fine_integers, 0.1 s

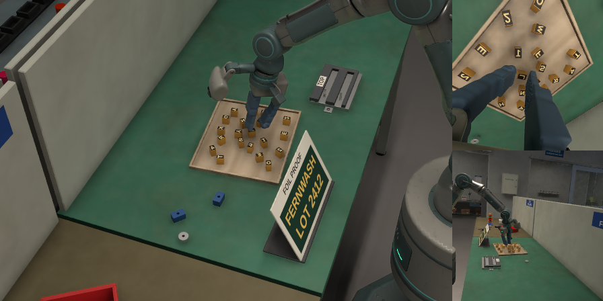R 539 -214 59, 20 6 -98, 94 26 21, 22. Base. Camera 547 1064 1225, 3 -71 -70, -100 -2 -3
53908,-21399,5854,18160,23970,2609,2221,0,0,0

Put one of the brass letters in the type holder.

54234,-21326,4981,18083,23357,3470,2222,1,-2,1
